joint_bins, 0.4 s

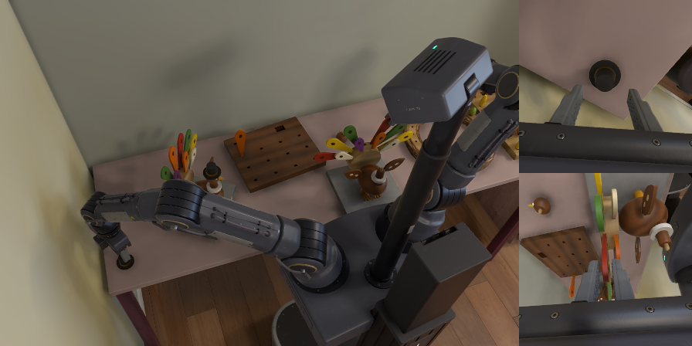R joints 2 -2 -18 114 13 67 -107, 342 -251 260, 8 52 -85, -99 15 0, 16. L joints 57 38 8 71 -20 57 68, 367 634 76, 0 0 -100, -94 -35 0, 56. Torso joints 527. Base. Camera -413 538 1318, 55 -25 -79, -42 -91 0

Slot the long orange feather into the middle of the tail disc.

120 124 139 105 123 150 152 55 128 128 128 128 128 128 128 129 128 128 128 128
